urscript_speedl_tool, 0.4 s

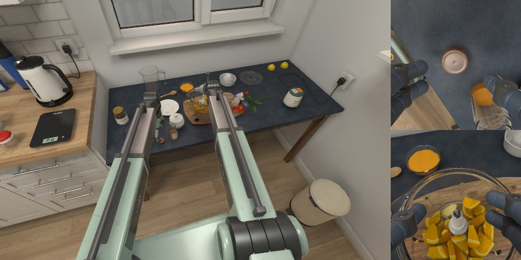R 54 653 821, -9 64 76, 99 0 11, 62, tips 0 -40 145, 12 39 146, -12 39 146. L -190 760 579, -1 100 -2, 25 2 97, 57, tips 0 38 145, 12 -36 146, -12 -37 146. Camera 830, 0 78 62, 100 0 0

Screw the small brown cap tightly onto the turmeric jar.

speedl(in_tool([-0.001, -0.002, 0.003, 0.00, 0.00, 0.00]), a=5) # right
rq_move(130) # right
set_thumb([0.000, 0.000, 0.000]) # right
set_index([0.000, 0.000, 0.000]) # right
set_middle([0.000, 0.000, 0.000]) # right
speedl(in_tool([0.004, -0.002, 0.025, 0.00, 0.00, 0.00]), a=5) # left
rq_move(144) # left
set_thumb([0.000, -0.008, 0.000]) # left
set_index([0.000, 0.006, 0.000]) # left
set_middle([0.000, 0.006, 0.000]) # left
